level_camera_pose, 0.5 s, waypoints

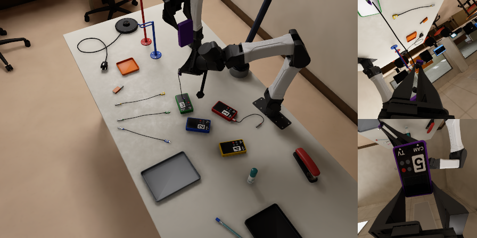R 10 776 1048, 53 21 -82, 84 -2 54, 65. L 1 940 952, -72 43 55, -66 -68 -33, 10. Camera 1178, -1 80 60, 100 1 0
R502694512553521418584498554065 L500735488428543555434432467010

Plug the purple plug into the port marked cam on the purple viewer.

R520699509569522430571498570055 L520739505444524579470405507000
